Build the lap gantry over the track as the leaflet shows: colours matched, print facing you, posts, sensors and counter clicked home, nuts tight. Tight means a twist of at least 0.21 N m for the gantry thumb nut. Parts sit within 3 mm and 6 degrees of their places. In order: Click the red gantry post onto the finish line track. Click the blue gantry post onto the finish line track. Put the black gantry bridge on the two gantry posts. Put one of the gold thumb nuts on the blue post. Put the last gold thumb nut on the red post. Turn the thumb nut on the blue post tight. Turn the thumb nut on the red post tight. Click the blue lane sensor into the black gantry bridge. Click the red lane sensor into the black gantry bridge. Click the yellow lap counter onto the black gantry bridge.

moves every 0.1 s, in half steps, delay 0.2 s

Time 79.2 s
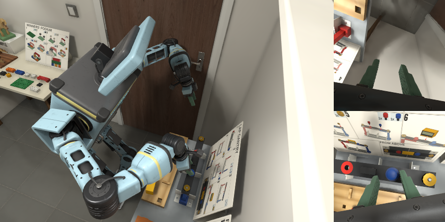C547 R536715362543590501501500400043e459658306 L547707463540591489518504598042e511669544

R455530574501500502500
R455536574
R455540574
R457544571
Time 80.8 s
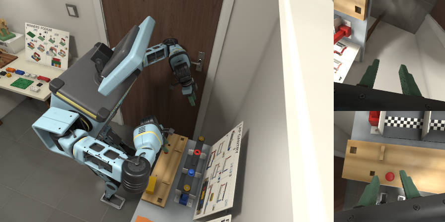C547 R510739404542591501501500400043e480669330 L547707463540591489518504598042e511669544

R503538503e504520507
R501542502e503522505
R500538500e501522504
R498524501
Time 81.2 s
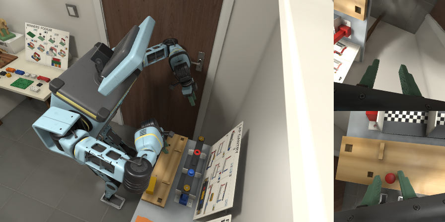C547 R511747405542591501501500400035e481673332 L547707463540591489518504598042e511669544

hold
hold
R500500500
R500500500500500500465
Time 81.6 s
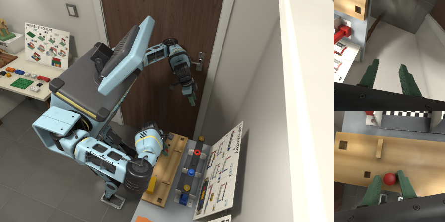C547 R510751405542591501501500400035e481676332 L547707463540591489518504598042e511669544

hold
hold
hold
R500494500
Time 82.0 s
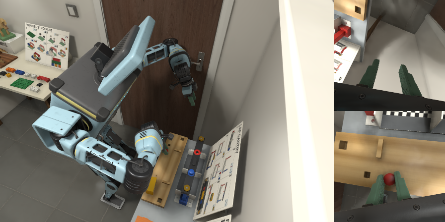C547 R510751405542591501501500400022e481677332 L547707463540591489518504598042e511669544

R500468500
R505440497
R524422488e492446486
R544418480e489440480
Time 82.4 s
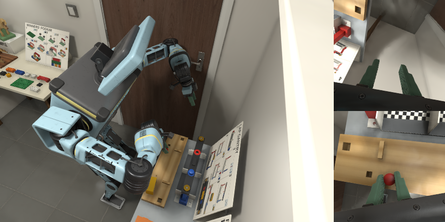C547 R510746405542591501501500400022e481675332 L547707463540591489518504598042e511669544

R561422473e485448481 Le501498498
R572428468e485460483
R578430465e486464487
R579438463e489472490
